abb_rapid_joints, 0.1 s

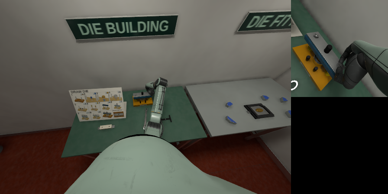R joints 19 29 82 25 -84 -40, 716 -111 112, -1 0 -100, 91 42 -1, 3, tips 22 40 128, 25 71 130, 8 53 86, -13 49 78. Torso joints 723. Base. Head -6 52. Camera 105 -8 846, 61 -6 -79, -10 -99 0
MoveAbsJ [18.7,29.4,82.3,24.6,-84.1,-40.2], vmax, fine, tool0;
g_MoveTo 2.9;
Set_thumb [21.8,39.9,127.6];
Set_index [24.6,71.0,130.5];
Set_middle [8.4,52.7,86.3];
Set_ring [-13.4,49.3,77.7];
Set_torso [722.7];
Set_base [0.0,0.0,0.0];
Set_head [-5.8,52.1];

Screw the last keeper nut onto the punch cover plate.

MoveAbsJ [18.7,29.3,82.4,24.6,-84.2,-40.1], vmax, fine, tool0;
g_MoveTo 5.1;
Set_thumb [22.8,37.9,127.6];
Set_index [23.6,74.0,130.5];
Set_middle [8.4,52.7,85.9];
Set_ring [-13.4,49.3,76.9];
